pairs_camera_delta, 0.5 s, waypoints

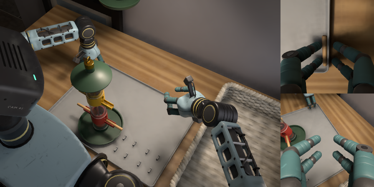R 109 13 922, -41 -19 89, 87 -39 31, 23, tips 18 -20 131, 19 20 131, -19 19 131, -19 -20 131. L -210 -117 1257, -2 59 81, -84 -45 31, 20, tips 19 19 131, 19 -18 130, -19 -17 131, -19 17 130. Base. Camera 970, 1 -59 -81

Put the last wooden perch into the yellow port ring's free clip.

R: position x=+0 y=+0 z=+0 grip=+1 index index_x=+0 index_y=+1 index_z=+0 middle middle_x=+0 middle_y=+0 middle_z=+0 ring ring_x=+0 ring_y=+0 ring_z=+0 | L: position x=+0 y=+0 z=+0 grip=-11 thumb thumb_x=+0 thumb_y=-8 thumb_z=+1 index index_x=+0 index_y=+5 index_z=+1 middle middle_x=+0 middle_y=+3 middle_z=+1 ring ring_x=+0 ring_y=-6 ring_z=+1 | base forward=+0 left=+0 turn_left=+0.0
